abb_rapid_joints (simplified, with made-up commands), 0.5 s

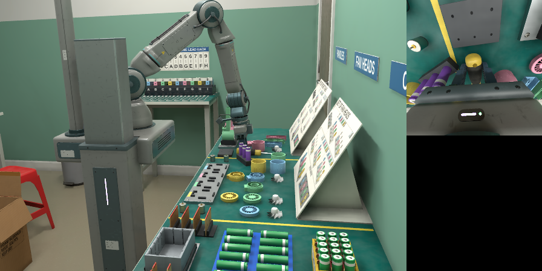R joints 64 47 6 119 -52 11 -99, 275 -396 815, -1 -14 -99, 100 -2 0, 37. Torso joints 583. Base. Camera -1285 -548 1285, 95 20 -24, 20 -98 -4
MoveAbsJ [64.5,46.9,6.2,119.3,-51.8,11.3,-98.8], v10, fine, tool0;
g_MoveTo 37.2;
Set_torso [583.1];
Set_base [0.0,0.0,0.0];

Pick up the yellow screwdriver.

MoveAbsJ [64.7,46.6,6.4,119.4,-51.7,11.5,-98.9], v10, fine, tool0;
g_MoveTo 0.2;
Set_base [0.1,-0.1,0.0];
